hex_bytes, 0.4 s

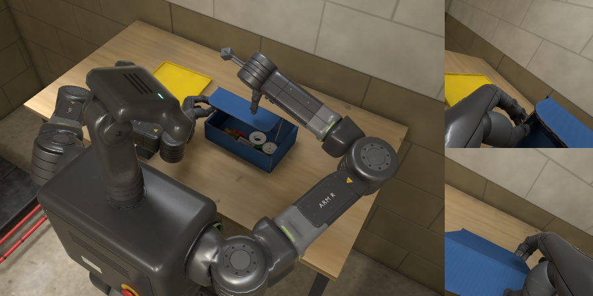R 110 788 816, -13 99 7, 65 3 76, 55, tips 15 12 124, 23 82 125, 6 82 125, -10 40 66, -22 39 60. L -26 888 914, 78 32 53, 51 17 -85, 0, tips 18 -37 125, 25 -53 126, 8 -50 125, -10 -43 56, -22 -42 51. Base. Camera 1870, 0 77 64, 100 0 0

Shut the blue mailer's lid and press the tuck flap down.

A0B80483C94067F6EB6C18008008008008008008008008008008008008008008007F87F17FC800800800FFB8008008008008008008027F180B800800800800800800800800800
